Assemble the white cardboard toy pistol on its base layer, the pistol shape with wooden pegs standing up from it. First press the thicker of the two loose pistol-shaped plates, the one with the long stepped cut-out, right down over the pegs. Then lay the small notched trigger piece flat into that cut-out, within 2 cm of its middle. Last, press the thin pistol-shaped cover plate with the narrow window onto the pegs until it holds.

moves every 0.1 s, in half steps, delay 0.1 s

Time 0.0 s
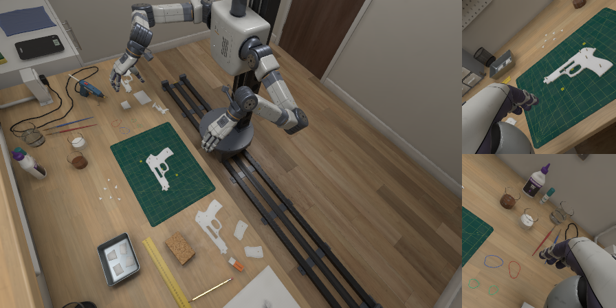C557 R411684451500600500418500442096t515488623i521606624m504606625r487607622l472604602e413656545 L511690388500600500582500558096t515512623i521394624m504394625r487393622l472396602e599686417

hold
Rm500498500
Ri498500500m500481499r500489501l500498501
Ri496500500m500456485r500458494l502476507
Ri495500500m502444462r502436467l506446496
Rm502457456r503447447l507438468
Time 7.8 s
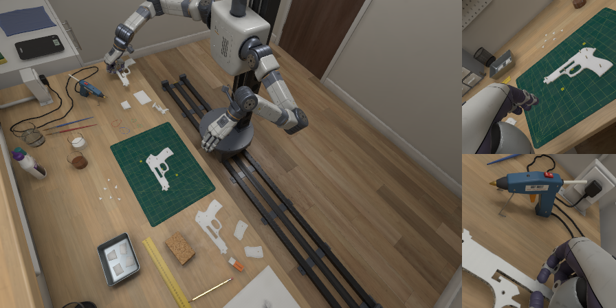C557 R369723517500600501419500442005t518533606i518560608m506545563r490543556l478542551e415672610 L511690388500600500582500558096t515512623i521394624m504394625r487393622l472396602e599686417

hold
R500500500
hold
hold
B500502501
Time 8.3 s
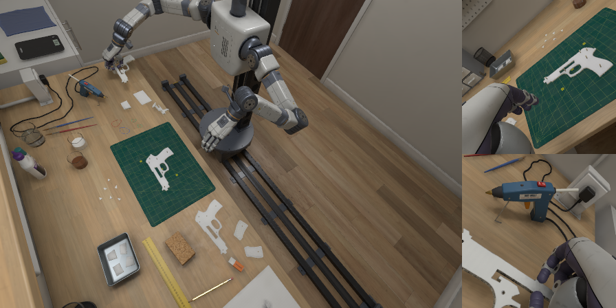C557 R369720517500600501419501442005t518533606i518560608m506545563r490543556l478542551e415671610 L511690388500600500582500558096t515512623i521394624m504394625r487393622l472396602e599686417

B500509502
B500519505
B500529507
B500539510
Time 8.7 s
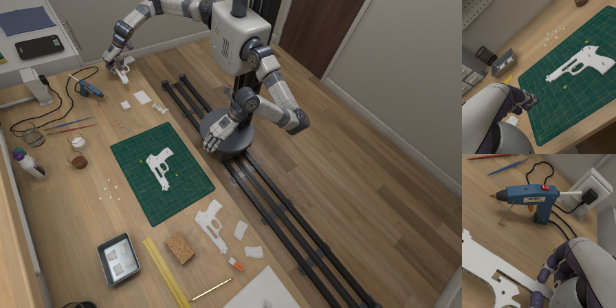C557 R372720511501600500419501441005t518533606i518560608m506545563r490543556l478542551e418671603 L515690384500600500581500558096t515512623i521394624m504394625r487393622l472396602e605686412

B500547512
B500554514
B501560515
B503565516
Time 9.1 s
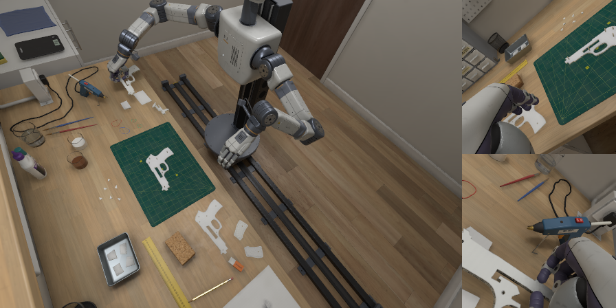C557 R385720488500600500422501438005t518533606i518560608m506545563r490543556l478542551e428671580 L533690366500600500579500561096t515512623i521394624m504394625r487393622l472396602e623686397

B503568517
B504570518
B505569518
B505568518
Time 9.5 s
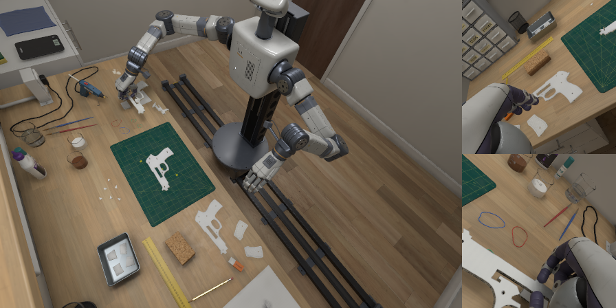C557 R404719456500600501425501434005t518533606i518560608m506545563r490543556l478542551e442671549 L559690341500600500576500565096t515512623i521394624m504394625r487393622l472396602e646686377

B506565517
B507561515
B507555514
B507549512
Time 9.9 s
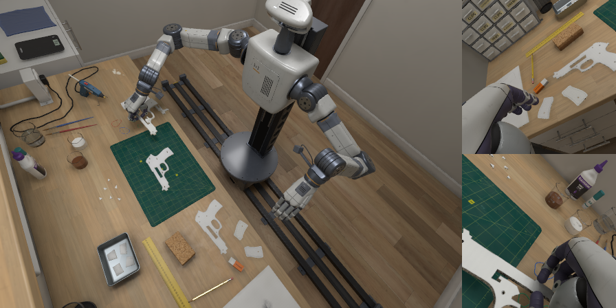C557 R422720425500600501428501430005t518533606i518560608m506545563r490543556l478542551e455671522 L582690318500600500572500569096t515512623i521394624m504394625r487393622l472396602e667686359

B506541511
B505532508
B504522506
B502512503
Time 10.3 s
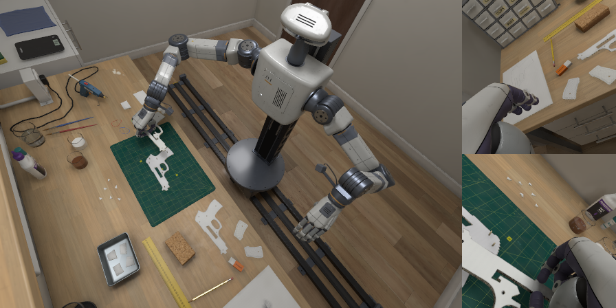C557 R434719407500600501430501428005t518533606i518560608m506545563r490543556l478542551e463671506 L597690305500600500570500571096t515512623i521394624m504394625r487393622l472396602e678686349

hold
hold
hold
hold
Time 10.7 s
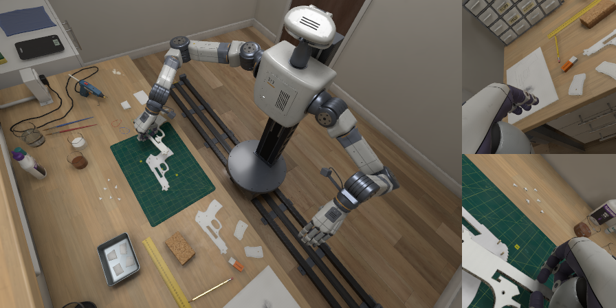C557 R434720405500600501431500428005t518533606i518560608m506545563r490543556l478542551e463671505 L598690304500600500570500571096t515512623i521394624m504394625r487393622l472396602e679686348

hold
hold
hold
R505500476498504499500
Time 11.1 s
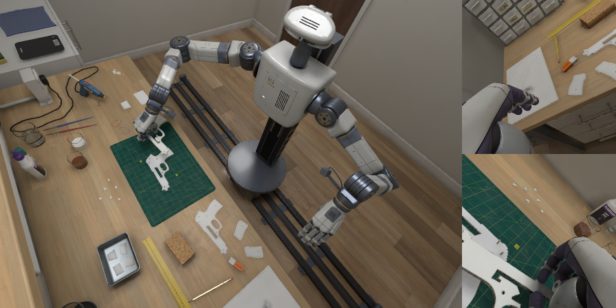C557 R435720405500600501431501428005t518533606i518560608m506545563r490543556l478542551e463671505 L598690303500600500570500571096t515512623i521394624m504394625r487393622l472396602e679686348

R510498448498510499500
R517498418495514497500
R520500405493518498500
R521506407493516498500
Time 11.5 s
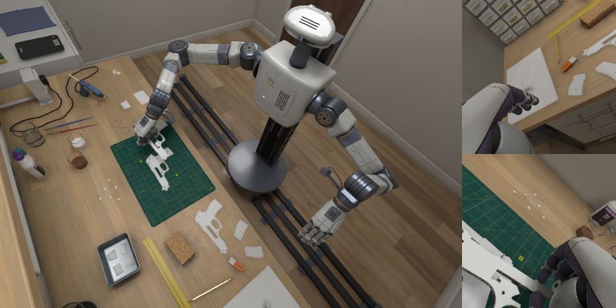C557 R437719394502600498426500433005t518533606i518560608m506545563r490543556l478542551e462674492 L598690303500600500570500571096t515512623i521394624m504394625r487393622l472396602e679686348

R518510420496514499500
R513514441
R509516461498504500500
R503512479
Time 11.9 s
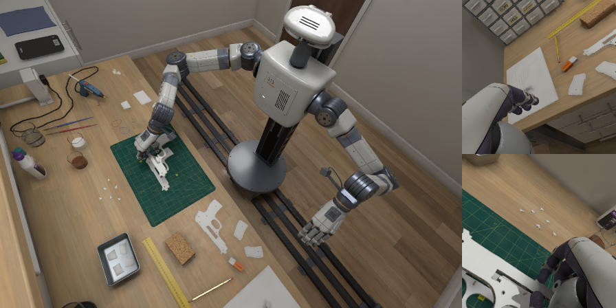C557 R440722379503600495420499440005t518533606i518560608m506545563r490543556l478542551e462676479 L598690303500600500570500571096t515512623i521394624m504394625r487393622l472396602e679686348

R502508491
hold
hold
R500500500
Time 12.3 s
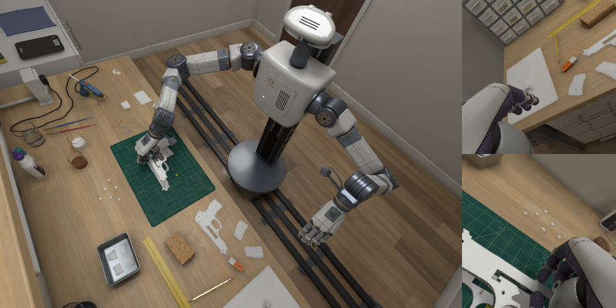C557 R441723377502600495420499440005t518533606i518560608m506545563r490543556l478542551e463677478 L598690303500600500570500571096t515512623i521394624m504394625r487393622l472396602e679686348

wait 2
R502510491
R505522485
R507532480500502500500
R504534483
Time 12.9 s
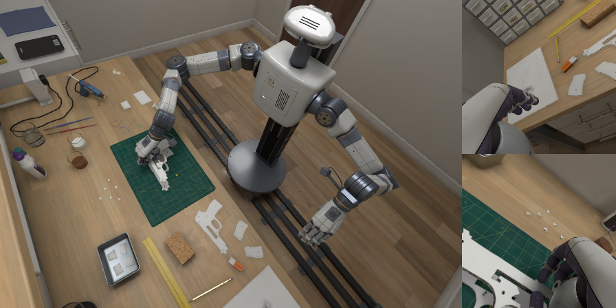C557 R441726375503600495420499440005t518533606i518560608m506545563r490543556l478542551e463678475 L598690303500600500570500571096t515512623i521394624m504394625r487393622l472396602e679686348

R503530487502500501500
R501522496505500503500
R502514500503500503500
R500512500
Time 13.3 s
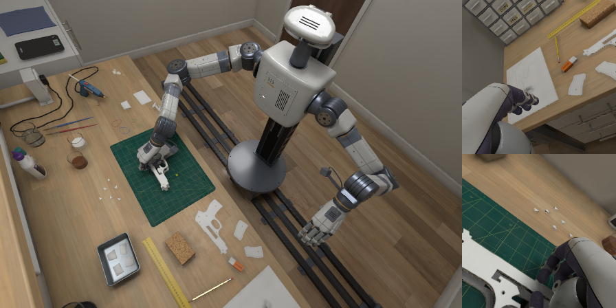C557 R442731373501600497420499440005t518533606i518560608m506545563r490543556l478542551e464680473 L598690303500600500570500571096t515512623i521394624m504394625r487393622l472396602e679686348

R500510500
R500506500
R500504500
hold
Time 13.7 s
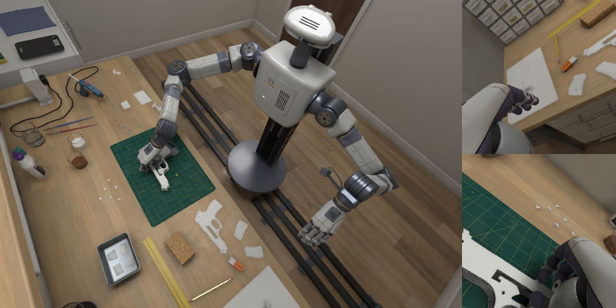C557 R442733373501600496420499440005t518533606i518560608m506545563r490543556l478542551e464681473 L598690303500600500570500571096t515512623i521394624m504394625r487393622l472396602e679686348

R498502500
hold
R500502500
hold
R502502500
hold
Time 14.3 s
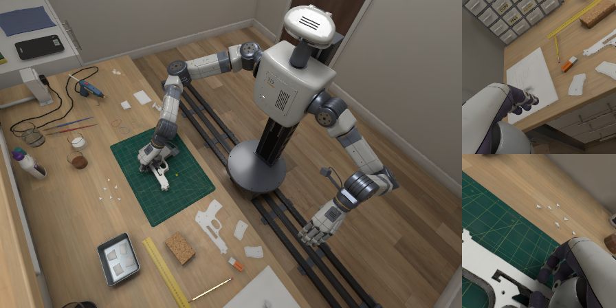C557 R442734373501600496420498440005t518533606i518560608m506545563r490543556l478542551e464681473 L598690303500600500570500571096t515512623i521394624m504394625r487393622l472396602e679686348

R500502500
R500502500
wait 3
R500504500
R500508500
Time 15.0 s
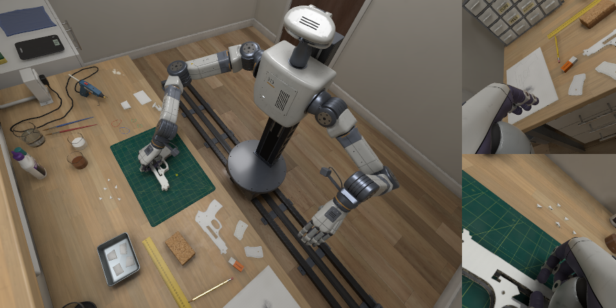C557 R442734373501600496420498440005t518533606i518560608m506545563r490543556l478542551e465681473 L598690303500600500570500571096t515512623i521394624m504394625r487393622l472396602e679686348

R500510500
R500508500
R500506500
R500504500t500503498i501495497
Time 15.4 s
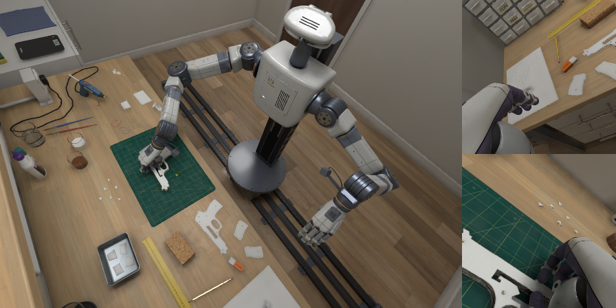C557 R442736373501600496420498440005t518533606i518560608m506545563r490543556l478542551e465682473 L598690303500600500570500571096t515512623i521394624m504394625r487393622l472396602e679686348

Rt500501499i500498499
R500502500t500499500i500501500
Rt500496500i500503500
Rt500494500i500505500
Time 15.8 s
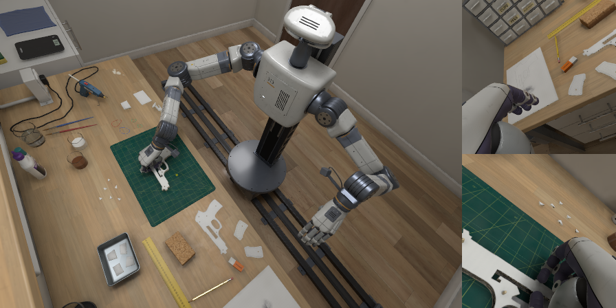C557 R442736373501600496420498440006t518531606i518561608m506545563r490543556l478542551e465682473 L598690303500600500570500571096t515512623i521394624m504394625r487393622l472396602e679686348

Rt499494501i499507499m500499505r500498504l500498504
Rt499498500i499505499m500498507r500499504l500499503
Ri500502500m500499509r500498507l501498506
R500498500m500500506r500500504l501499502
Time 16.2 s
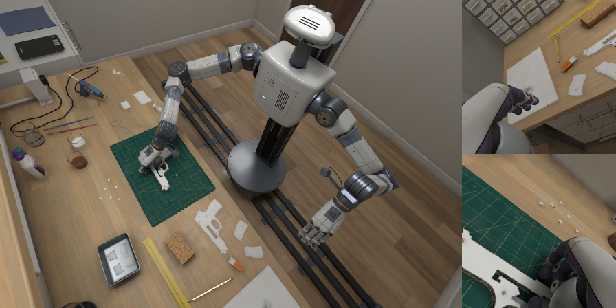C557 R442736373501600496420498440013t517527607i517567608m506543570r490542560l478540554e465682473 L598690303500600500570500571096t515512623i521394624m504394625r487393622l472396602e679686348

R500494500i500499500m500501504r500500504l500500502
R500488500r500500502l500500502
R500486502r500500502l500500503
R499486506m500500501r500500502l501500502
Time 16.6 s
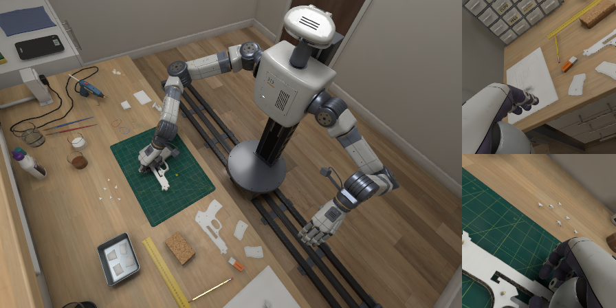C557 R442734373501600496420498440013t517527606i517566608m506544573r490541564l478540558e465681473 L598690303500600500570500571096t515512623i521394624m504394625r487393622l472396602e679686348

R500492516502502501500l501500502
R501498529504502501500r500499501
R501504531506502501500r500499501
R500506527
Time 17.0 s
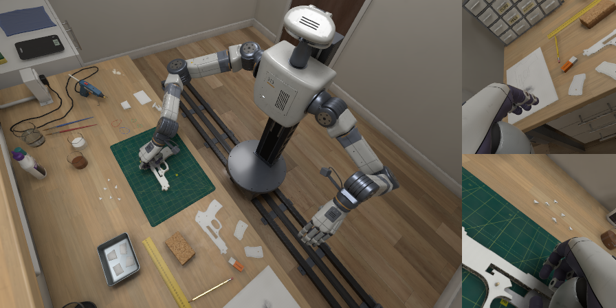C557 R442734378500600499419499442013t517527606i517566608m506544574r490541566l479540559e464681476 L598690303500600500570500571096t515512623i521394624m504394625r487393622l472396602e679686348

R501506514
R499504506502502500500
hold
hold
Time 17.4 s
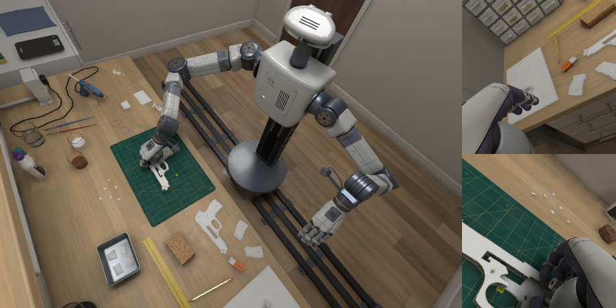C557 R442735379500600500418500442013t517527606i517566608m506544574r490540566l479540559e464681477 L598690303500600500570500571096t515512623i521394624m504394625r487393622l472396602e679686348

hold
R500502500
R500508500
R500514500
R500516500
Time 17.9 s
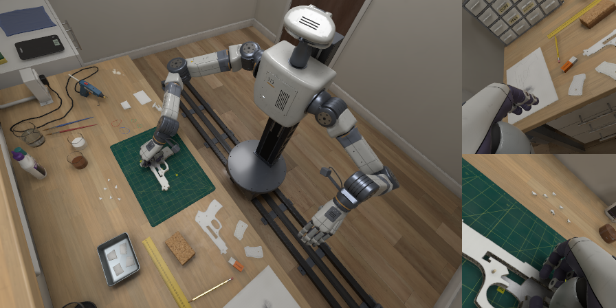C557 R442735379500600500418500442013t517527606i517566607m506544574r490540566l479540559e464681477 L598690303500600500570500571096t515512623i521394624m504394625r487393622l472396602e679686348

R500518500
R500518500
R500520500t501500501
Rt501500501i500501502
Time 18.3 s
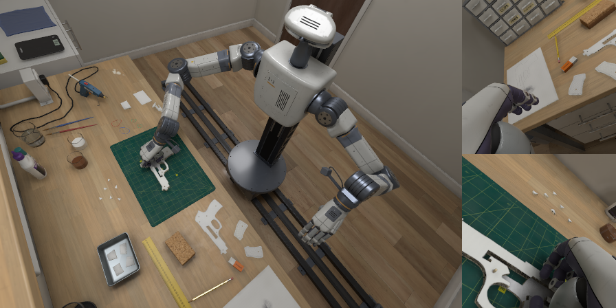C557 R442736379500600500418500442012t517528606i518566607m506544574r490540566l479540559e464681477 L598690304500600500570500571096t515512623i521394624m504394625r487393622l472396602e679686348

R500520502
hold
Ri499501502
Rt501500502
hold
R500518502t501499502i499502503
R500512502
R501504504t501497502i499504503
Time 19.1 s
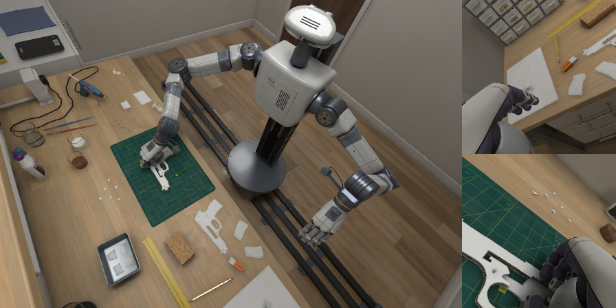C557 R442736379500600499418500442012t517528606i517566607m506544574r490540566l479540559e464681477 L598690304500600500570500571096t515512623i521394624m504394625r487393622l472396602e679686348

R499486521502498500500
R498468542t501497501i499505502
R494450569500498500500t500499499i500502500
R495446590500498500500i500499498
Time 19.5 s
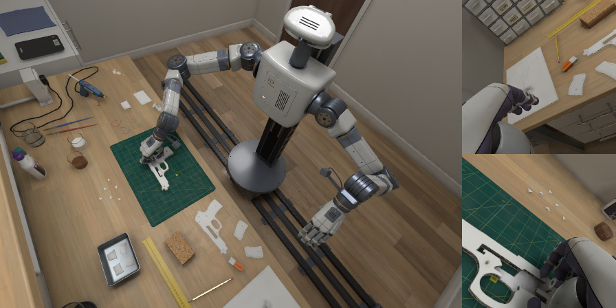C557 R442730387500600500419500441017t518525608i517570610m506544574r490540566l479540559e462678485 L598690303500600500570500571096t515512623i521394624m504394625r487393622l472396602e679686348

R494452604500496500500t499501499
R495460608
R496468610501496498500
R496476612i500499500
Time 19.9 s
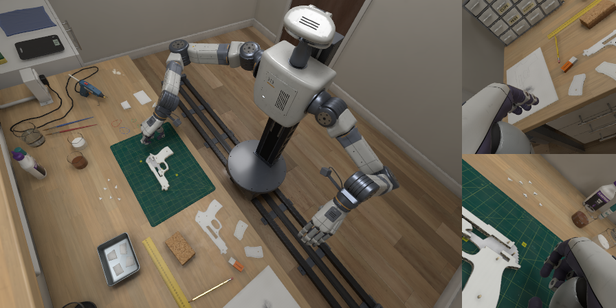C557 R441722406500600500420500440015t517526607i517569608m506544574r490540566l479540559e463673502 L598690303500600500570500571096t515512623i521394624m504394625r487393622l472396602e679686348

R494482612501496498500
R493484615500496500500
R493488615500496500500
R495492614
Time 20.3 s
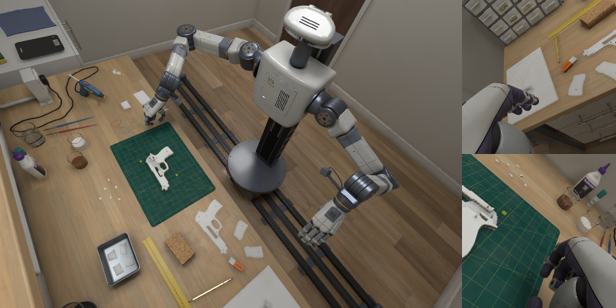C557 R439718432500600500422500437015t517526607i517568608m506544574r490540566l479540559e472664530 L598690303500600500570500571096t515512623i521394624m504394625r487393622l472396602e679686348

R495496614502498500500
R495500614502496500500
R495504614
R494508612500498498500
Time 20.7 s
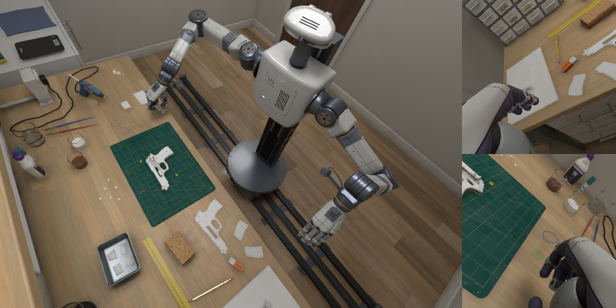C557 R438718455500600501423500436015t517526607i517568608m506544574r490540566l479540559e486655548 L598690303500600500570500571096t515512623i521394624m504394625r487393622l472396602e679686348

R496512602500498498500
R495514590500498500500e557470540
R495516567
R497514546
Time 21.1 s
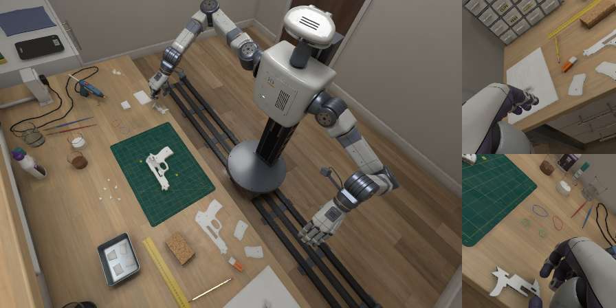C557 R437720474500600500424500435015t517526607i517568608m506544574r490540566l479540559e497648557 L598690304500600500570500571096t515512623i521394624m504394625r487393622l472396602e679686348

R500510525
R499506513
hold
hold
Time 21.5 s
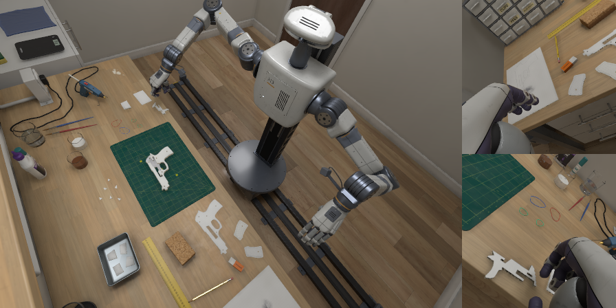C557 R437722477500600501424501435015t517526607i517568608m506544574r490540566l479540559e499647558 L598690303500600500570500571096t515512623i521394624m504394625r487393622l472396602e679686348

hold
R495512481
R491524463
R487534456500502500500
R486538460
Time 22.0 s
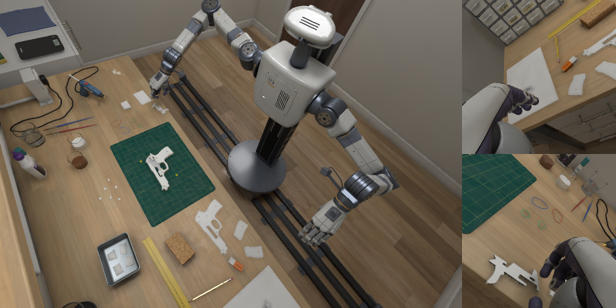C557 R436725473500600501424501435015t517526607i517568608m506544574r490540566l479540559e494650554 L598690303500600500570500571096t515512623i521394624m504394625r487393622l472396602e679686348

R490540467
R494538477
R496534484
R498530490
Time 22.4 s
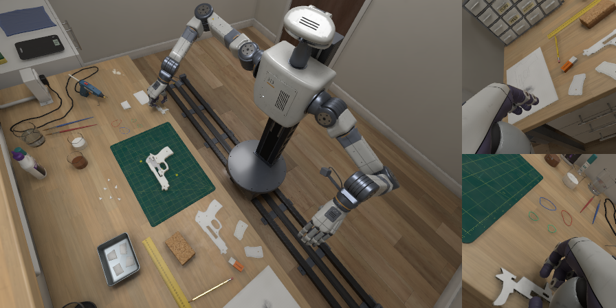C557 R434733466500600501424501436015t517526607i517568608m506544574r490540566l479540559e488654550 L598690303500600500570500571096t515512623i521394624m504394625r487393622l472396602e679686348

R499526496
R500520500
R500514502
R500508500
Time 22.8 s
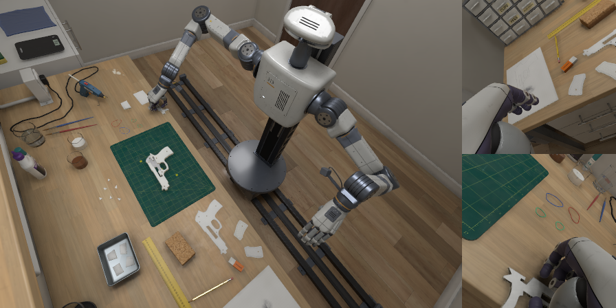C557 R434738466500600501423501436015t517526607i517568608m506544574r490540566l479540559e487655548 L598690303500600500570500571096t515512623i521394624m504394625r487393622l472396602e679686348

hold
hold
Rt501504500i501495500
hold
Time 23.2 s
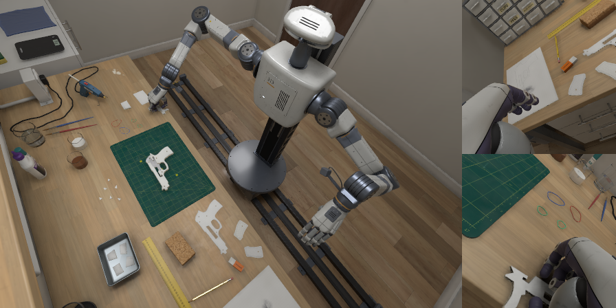C557 R434738466500600501423500436015t517526607i517568608m506544574r490540566l479540559e486655548 L598690303500600500570500571096t515512623i521394624m504394625r487393622l472396602e679686348

Ri501495500
Rt500502500i500495500
Rt500499499i500498499r500500499
Rt499501498i500497498m500500497r500500497l500500498
Rt500501498
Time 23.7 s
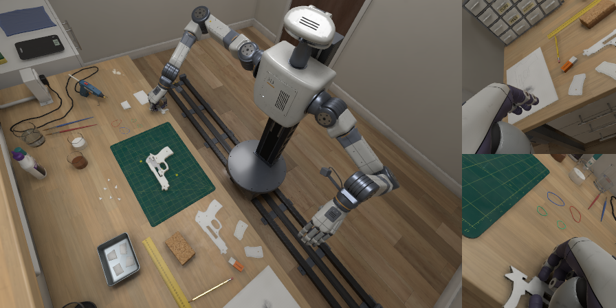C557 R434738466500600501423500436010t517528606i518563608m506544574r490540565l479540559e486655548 L598690303500600500570500571096t515512623i521394624m504394625r487393622l472396602e679686348

R500494500t500504499i500497499m500500497r500500497l500500497
R500486500i501496499m500500497r500500497
R500476500m500500497l501501498
R500470500m500500497r500501497l501501498
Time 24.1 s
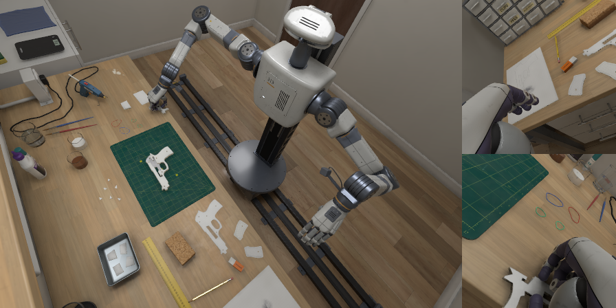C557 R434736466500600501423500436009t517529607i518563608m506544569r490540561l478540556e487655549 L598690303500600500570500571096t515512623i521394624m504394625r487393622l472396602e679686348

R500466500
R500466500
R500472500m500500498r500501499l500500499
R500480500
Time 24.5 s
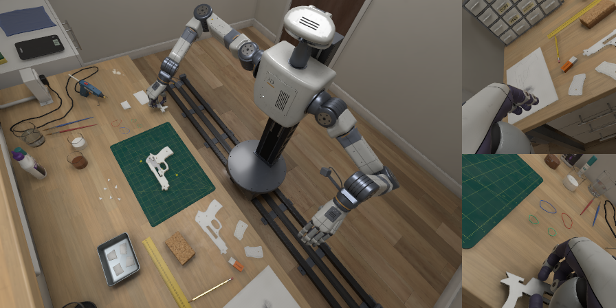C557 R434729466500600501423500436009t517529607i518563608m506544567r490541560l479541554e489653550 L598690303500600500570500571096t515512623i521394624m504394625r487393622l472396602e679686348

hold
R500496500
hold
R500500500
hold
R500504500
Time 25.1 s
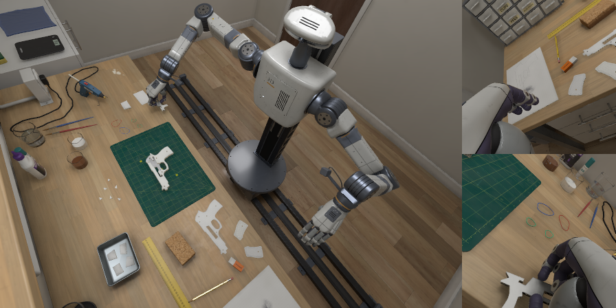C557 R434728466500600501423500436009t517529607i518563608m506544566r490542559l479541554e489653551 L598690303500600500570500571096t515512623i521394624m504394625r487393622l472396602e679686348

R500512500
R500518500
R500522500
R500522500
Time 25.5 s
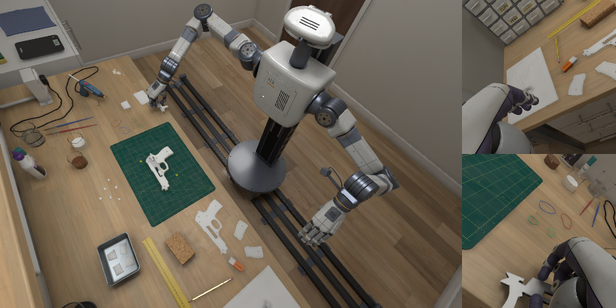C557 R434731466500600501424500436009t517529607i518563608m506544566r490542559l479541554e488653550 L598690303500600500570500571096t515512623i521394624m504394625r487393622l472396602e679686348

R500524500
R500522500
R500520500
R500516500
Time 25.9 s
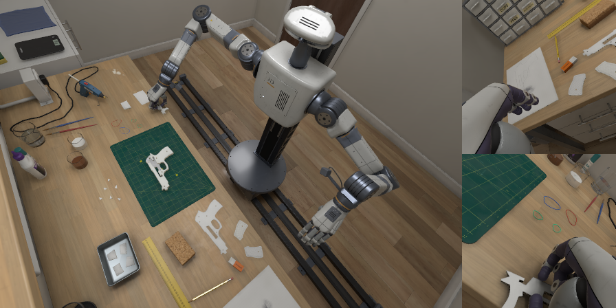C557 R434735466500600501424500436009t517529607i518563608m506544566r490542559l479541554e487654549 L598690303500600500570500571096t515512623i521394624m504394625r487393622l472396602e679686348

R500514500
R500510500
R500506500
R500504500t500501499i500498499
